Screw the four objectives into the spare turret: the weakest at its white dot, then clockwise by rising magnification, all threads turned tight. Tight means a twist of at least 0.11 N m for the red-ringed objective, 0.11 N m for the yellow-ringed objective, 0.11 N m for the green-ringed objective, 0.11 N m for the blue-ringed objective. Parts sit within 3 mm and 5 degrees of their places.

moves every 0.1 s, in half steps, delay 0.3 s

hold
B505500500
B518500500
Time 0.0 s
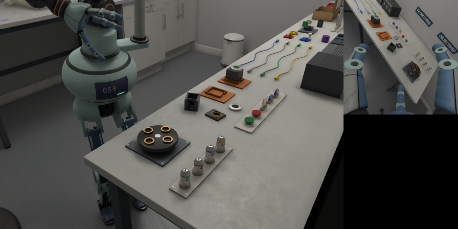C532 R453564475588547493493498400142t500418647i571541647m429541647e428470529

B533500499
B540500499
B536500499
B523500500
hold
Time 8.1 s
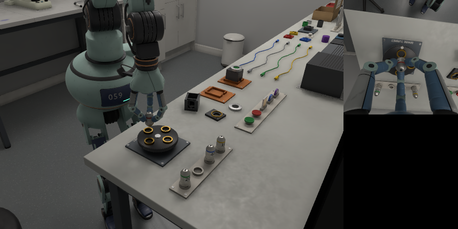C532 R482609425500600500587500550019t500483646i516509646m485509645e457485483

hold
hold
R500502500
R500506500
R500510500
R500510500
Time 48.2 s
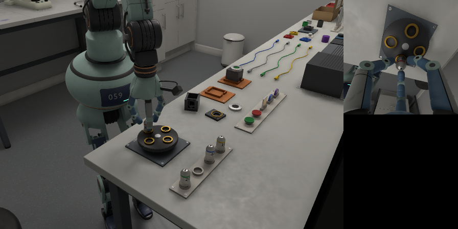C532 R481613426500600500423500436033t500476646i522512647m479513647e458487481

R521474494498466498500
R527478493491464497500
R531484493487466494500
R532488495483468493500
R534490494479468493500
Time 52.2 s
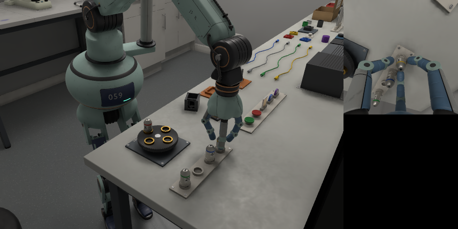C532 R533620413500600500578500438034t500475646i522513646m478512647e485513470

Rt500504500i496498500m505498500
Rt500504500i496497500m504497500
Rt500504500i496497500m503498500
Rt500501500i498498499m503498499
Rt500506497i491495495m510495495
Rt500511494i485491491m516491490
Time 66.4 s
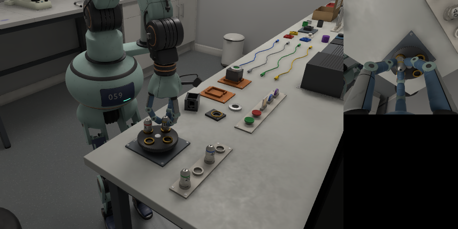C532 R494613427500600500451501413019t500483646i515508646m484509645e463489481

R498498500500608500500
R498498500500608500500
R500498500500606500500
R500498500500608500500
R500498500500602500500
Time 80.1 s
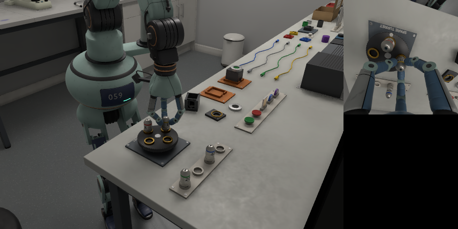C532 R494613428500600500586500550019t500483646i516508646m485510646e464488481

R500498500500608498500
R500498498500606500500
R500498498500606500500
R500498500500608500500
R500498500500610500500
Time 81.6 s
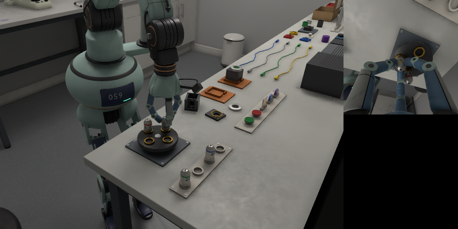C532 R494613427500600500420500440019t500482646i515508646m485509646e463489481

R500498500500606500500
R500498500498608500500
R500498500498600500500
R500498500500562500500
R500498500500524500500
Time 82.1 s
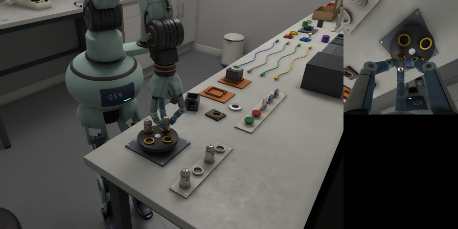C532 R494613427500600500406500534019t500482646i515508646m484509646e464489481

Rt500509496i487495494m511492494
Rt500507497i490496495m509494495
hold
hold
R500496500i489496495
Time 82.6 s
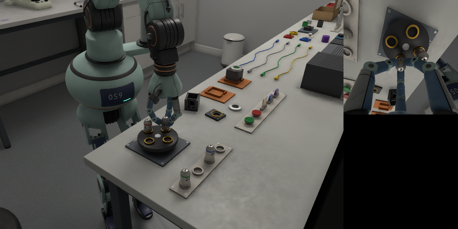C532 R494613427500600500432500574019t500482646i515508646m484509646e464489481

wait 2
R500496500500498500500t500505498i492497496m507495496
R500496500500492500500t500502499i497499499m502498499
R500496502500476500500t500499500i501500500m499501500
R500498502500454500500t500497500i503501500m498502500
R500498500500426500500t500495500i505502500m496503500
R500500500500404500500t500494500i506503500m495503500
R500500500500394500500m497502500
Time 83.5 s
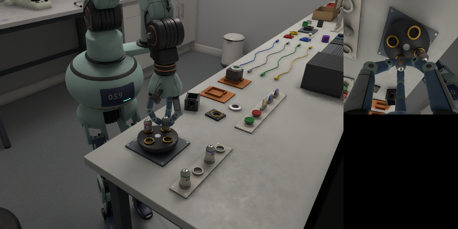C532 R494613427500600500426500568021t500481646i516510647m483509646e463488481

R500500500500392500500i502502500
R500500500500394500500
R500500500500392500500
R500500500500390500500
R500500500500394500500
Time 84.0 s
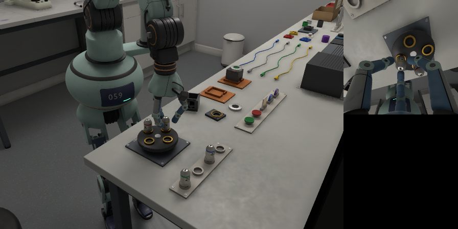C532 R494613427500600500401500488034t500475646i522513647m479513646e463488481

R500500500500394502500
R500500500500394502500
R500500500500392500500
R500500500500394500500
R500500500500392500500
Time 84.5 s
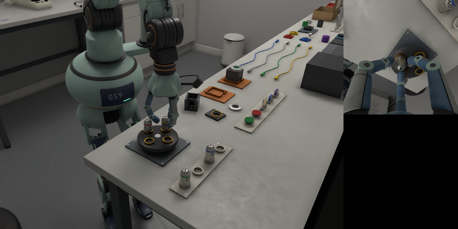C532 R494613427500600500456500410034t500475646i522513647m479513646e463488481

R500500500500390500500
R500500500500394502500
R500500500500394502500
R500500500500394500500
R500500500500392500500
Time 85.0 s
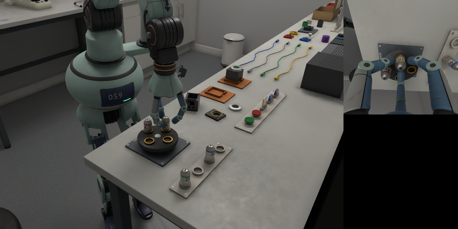C532 R494613427500600500553500415034t500475646i522513647m479513646e463488481

R500500500500390500500
R500500500500392500500
R500500500500392500500
R500500500500392500500
R500500500498392502500
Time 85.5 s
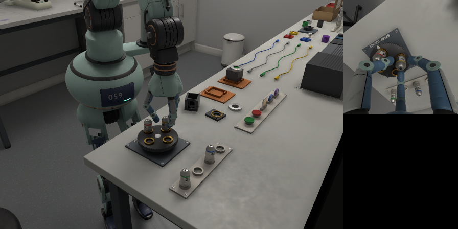C532 R494613427500600500600500499034t500475646i522513647m479513646e463488481

R500500500498392500500
R500500500500394500500
R500500500500394500500
R500500500500392500500
R500500500500400500500
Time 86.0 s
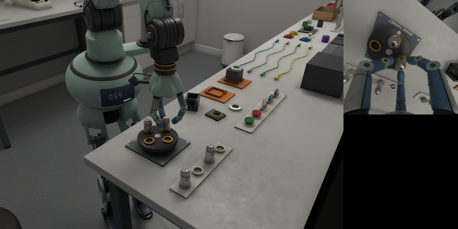C532 R494613427500600500554500584034t500475646i522513647m479513646e463488481

R500500500500438500500
hold
hold
R500500500500500500500
hold
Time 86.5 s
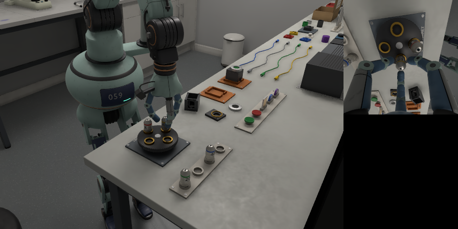C532 R494613427500600500471500596034t500475646i522513647m479513646e463488481

Rt500504500i496497500m503498500
R500500500500502500500
R500500500500506500500t500504500i496497500
R500500500500508500500t500504500i496497500m503498500
R500500500500512500500t500504500i496498500m503498500
R500500500500524500500t500504500m503498500
R500500500500540500500t500499500i498500499m499500500
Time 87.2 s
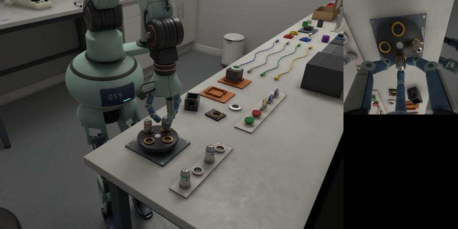C532 R494613427500600500471500596027t500478646i518511647m481511646e463488481

R500500500500566500500t500505497i491495495m507496496
R500500500500590500500t500511494i484492491m514492492
R500500500500598500500t500515493i480489488m519489489
R502498500500604500500t500517492i477488486m521487487
R502498500500602500500i476489486
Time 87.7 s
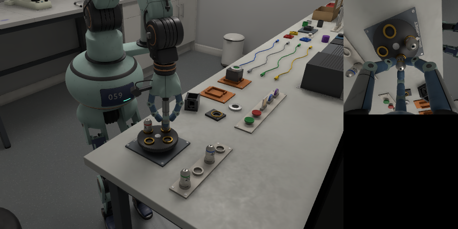C532 R494613427500600500504500600022t500481646i516509647m483510646e463488481

R500498500500602500500i476489485
R500498500500602500500
R500498500500602500500i476490486m519487488
R500498500500604500500
R500498500500602498500
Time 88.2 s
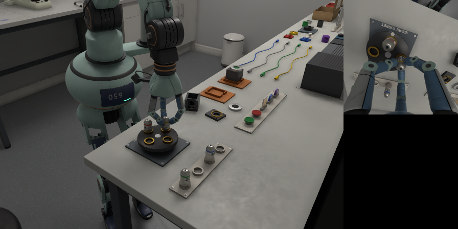C532 R494613427500600500584500555018t500483645i516507646m485510645e463488481

R500498500500602498500
R500498500500600500500t500515492i477491486m518487488
R500498498500604500500
R500498498500596500500
R500498498500562498500
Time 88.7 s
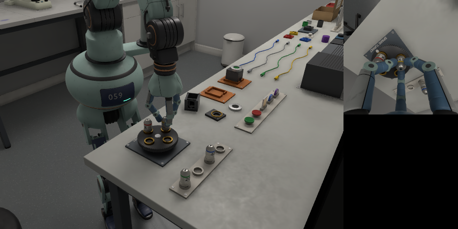C532 R494613428500600500593500464018t500483645i515507646m485510645e463488481

R500498498500522498500
hold
R500498500500500500500
hold
Rt500512494i480493489m515488491
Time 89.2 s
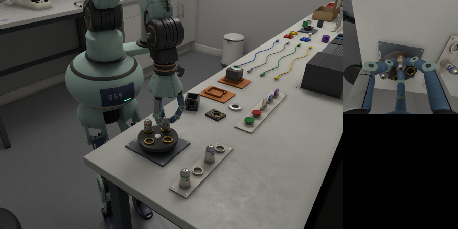C532 R494613428500600500552500414018t500483645i515507646m485510645e463488481

R500498498500502500500t500510496i483495492m512490493
R500498498500520500500
R500498500500538500500t500511495i482495491m513490492
R500498500500546500500t500513494i480494490m515489491
R498498500500546500500t500511494i483495491m513490492
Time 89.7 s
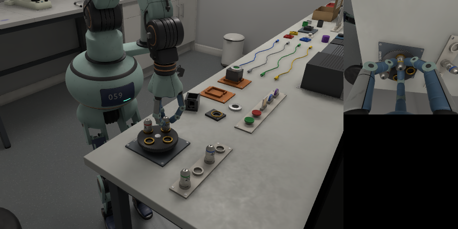C532 R494613428500600500551500414019t500483646i515508646m485509645e463488481

R498498498500548500500t500510495i485495492m512491493
R498498498500548500500i484495492
R498498500500548500500t500512494i482494490m515490491
R498498500500548500500t500514493i479492488m517489489
R498498500500548500500t500515492i478491487m518488488
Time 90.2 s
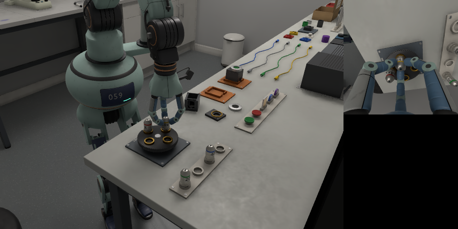C532 R494613427500600500513500401019t500482646i515508646m484509646e463488481

R498498500500548500500
R498498500500548500500
R500498500500548500500i477492487m518487489
R500498500500548500500
R500498500500548500500t500516492i475493486m517485488
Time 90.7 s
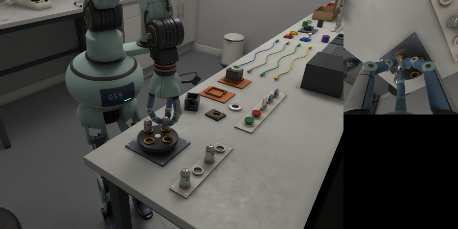C532 R494613427500600500469500405018t500483645i515507646m485509645e463488481

R500498500500548500500
R500498500498546500500
R500498500498536500500
R500498500500524500500t500515492i474496486m515482488
R498498500500518500500
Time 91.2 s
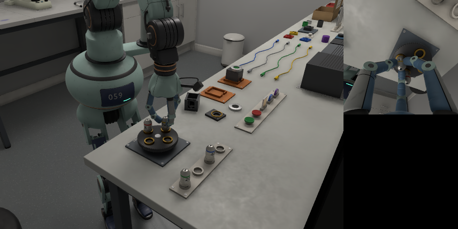C532 R494613428500600501431500428018t500483645i516506646m486511645e463488481

R498498500500518500500t500514493i474498487m514480488
R498498500500518500500
R498498500500518500500i474500487m513479488
R500500500500500500500
Ri474501487m512477488
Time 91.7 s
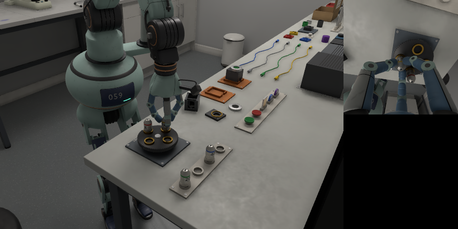C532 R494613427500600500416500446018t500483645i516504646m487513645e463488481

hold
hold
Rt501515493i475500488m512476488
Rt501513494i478497489m513480489
Rt500506497i491498496m505490496
Rt500499500i501500500m500501500
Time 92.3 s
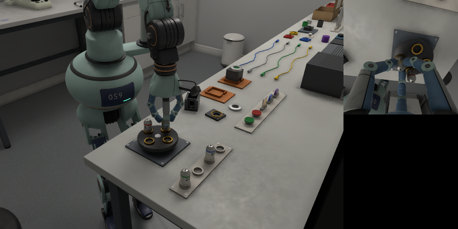C532 R494613427500600500415500448018t500482646i515506646m486512645e464489481

Rt500498500i502501500m498501500
Rt500496500i503503500m496502500
Rt500496500i503503500m496501500
Rt500497500
Ri503503500m498500500
R500498500t500498500i503503500m497499500
R500496500t500498501m497498501
R500492500i502502501
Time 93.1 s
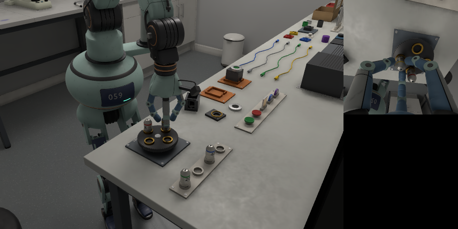C532 R494613427500600500414500448028t500477646i519509646m482515646e464488481

R501478494500492500500m498499501
R503464483500482500500
R507464470491476497500i500501500
R510472462483474493500
R511480456476474488500
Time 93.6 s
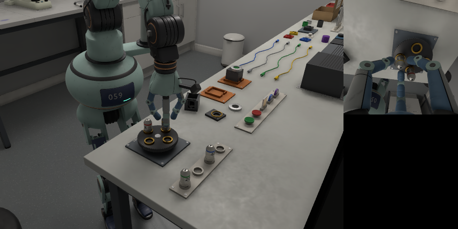C532 R494610427500600500416500446034t500475647i522512647m479513647e463488482

R511488456471478487500
R511494454472480488500
R513496447470478491500
R517502430473474496500
R520506415480470503500t500499500
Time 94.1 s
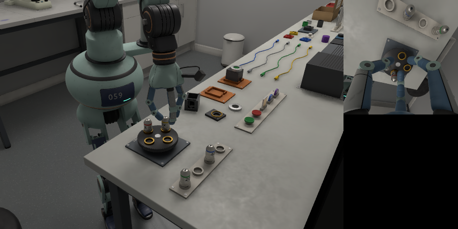C532 R497604416509598484429495429034t500475647i522513647m478513647e460485484

R523510409491468510500
R522514413500470514500
R518514428509474517500
R515514443517476517500
R512514453523478516500
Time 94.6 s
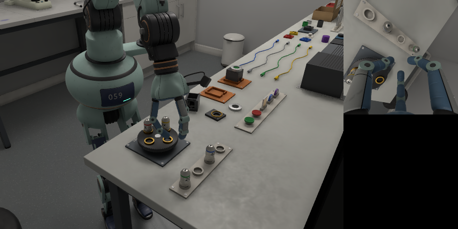C532 R502604396516594470449481416034t500475647i522513647m478513647e462491477

R510514462525480516500
R509516470523478516500
R506518477520474513500
R504514487513482508500
R501506494507492503500
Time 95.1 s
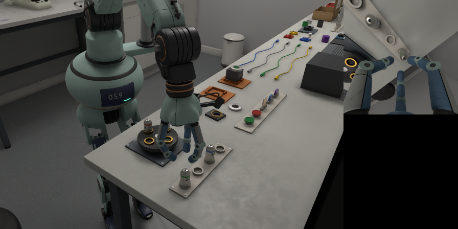C532 R505608382506599489472491404035t500474647i522513647m478513647e468510461

hold
hold
hold
hold
hold
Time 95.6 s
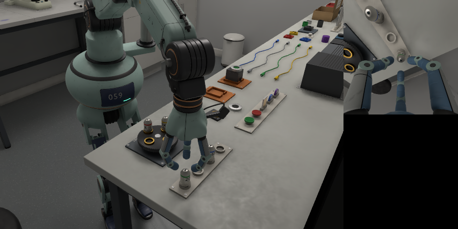C532 R506611379500600500486500401035t500474647i522513647m478513647e471524454

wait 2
R502520500
R502540500
R502544500
R500534500
R500518500
hold
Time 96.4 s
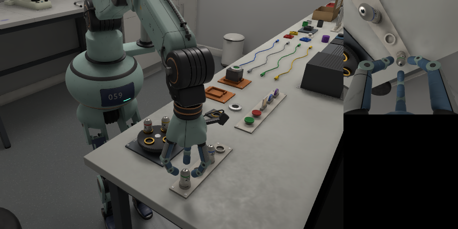C532 R506617379500600500485500401035t500474647i522513647m478513647e472526454

R500500500
hold
Rt500505500i496498500m504497500
hold
Rt500505500i496497500m504497500
Rt500505500i496497500m505497500
Rt500502499i498499499m503499499
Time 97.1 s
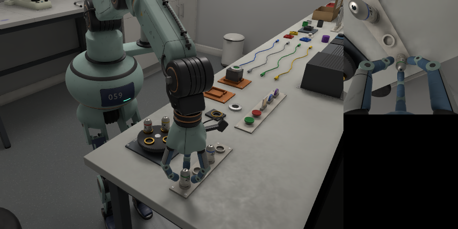C532 R506620379500600500485500401031t500476647i521512647m480512647e472528453

Rt500508496i490495495m510495495
Rt500509496i488493494m512493494
R500492500m511493494
R500484500500498500500t500510496i487493494m513492493
R498480502500484500500
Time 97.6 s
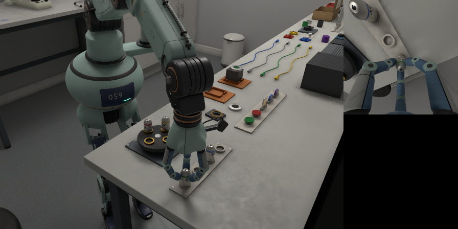C532 R506620379500600500485500401020t500482646i516509646m484509646e472528453

R499484506500470500500t500509496i488493494m513493493
R498484511500464500500t500510495i487492493m514492492
R496484515500464500500t500511495i485492492m516491492
R493484519500464500500t500513494i484491491m517491491
R491484522500464500500t500512494
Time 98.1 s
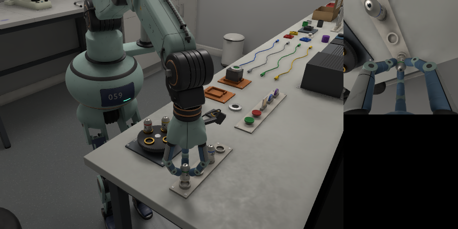C532 R506616379500600500500500400019t500482646i516509646m484509646e472525454

R492486526500464500500
R493486530500464502500m516491491
R491486532500464502500
R489488534500464500500
R490488536502464500500
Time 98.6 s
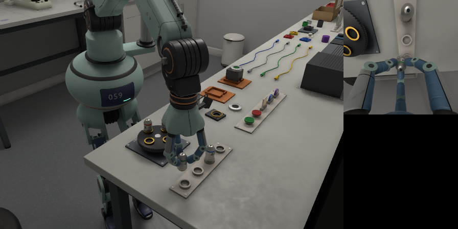C532 R504612385500600500534500406019t500483646i516509646m485509646e470517458

R488488538502464500500
R488490536500466500500
R488492536500466500500
R488492536500464502500
R488494538500464502500
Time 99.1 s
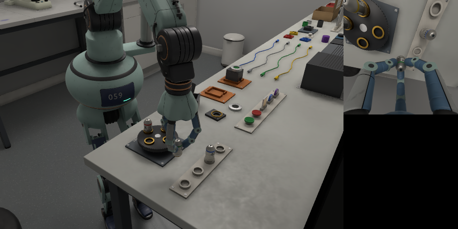C532 R501609395500600500563500423019t500483645i516509646m485509646e468507464

R490496536502464500500
R489496534502464500500
R489498532500464500500
R491498530500464500500
R492500528500464500500
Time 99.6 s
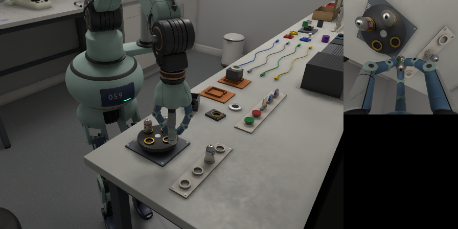C532 R499608405500600500586500448019t500483645i516509646m485509646e466498470

R494502523500464502500
R493504519500464502500
R494506515502466500500
R498510512502464500500
R499510508500466500500
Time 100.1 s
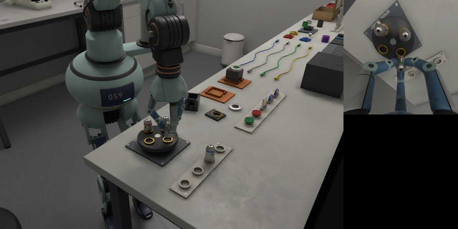C532 R496608412500600500598500480019t500483645i516509646m485509646e464494475

R499506504500478500500
hold
hold
hold
R500502498
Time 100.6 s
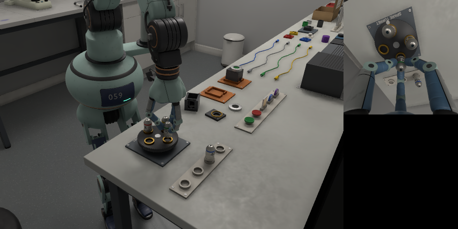C532 R496610415500600500600500506019t500483645i516509646m485509646e464493475

R500506498
R500510498
R500512500
R500510500
R500508500
R500504500t500511495m515490491
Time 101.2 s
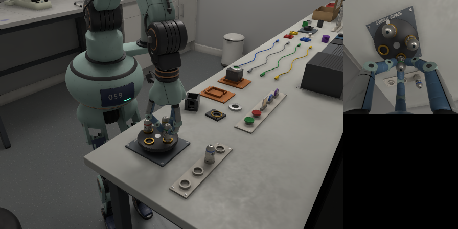C532 R495612414500600501600500506019t500483645i516509646m485509646e464494475

hold
R500500500
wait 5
R500500500500516500500
R500502500500536500500
R500502500500556500500
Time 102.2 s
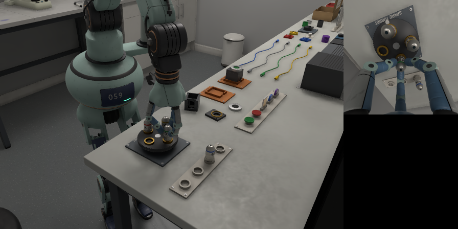C532 R496613414500600500600500506019t500483646i516509646m485509646e465494474

R500502500500574500500
R500502500500590500500
R500500500500604500500
R500500500500608500500
R500502500500606500500
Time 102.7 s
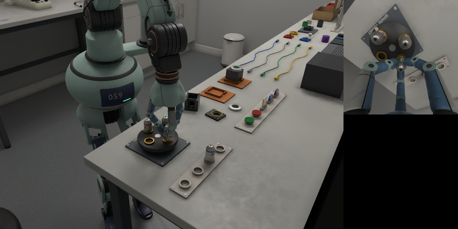C532 R496613414500600500595500467019t500483646i516509646m485509646e465494474

R500502500500608498500
R500500500500608498500
R500500500500608500500
R500502500500608500500
R500500500500608500500
